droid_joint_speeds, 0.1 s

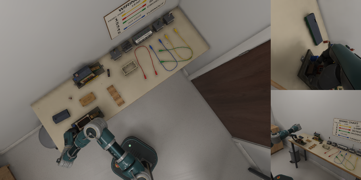R joints 94 18 -118 100 55 -104 98, 531 -106 33, -13 -53 -84, 92 -37 9, 11, tips 15 29 124, 15 66 125, 7 44 66, -10 42 58, -21 41 53. Torso joints 625. Base. Camera 276 -451 1277, 6 -9 -99, -84 -54 0

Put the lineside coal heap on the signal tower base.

[-0.03, -0.02, -0.01, -0.03, -0.02, 0.01, 0.01, 1.00, 0.000, 0.000, 0.000, 0.000, 0.000, 0.000, 0.000, 0.000, 0.000, 0.000, 0.000, 0.000, 0.000, 0.000, 0.000, 0.000, 0.000, 0.000, 0.00]
